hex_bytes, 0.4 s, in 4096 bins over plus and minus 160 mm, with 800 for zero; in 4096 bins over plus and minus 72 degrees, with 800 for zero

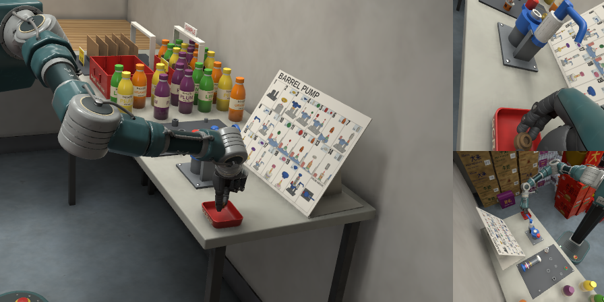R 62 712 1294, 0 100 0, 16 0 99, 17, tips 15 29 125, 24 61 126, 6 61 125, -10 43 56, -22 42 51. Base. Camera 763, 4 40 91, 99 -11 0

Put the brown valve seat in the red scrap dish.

7F282182E800800800FB67F28048067F880580D800800800800800800800800800800800800
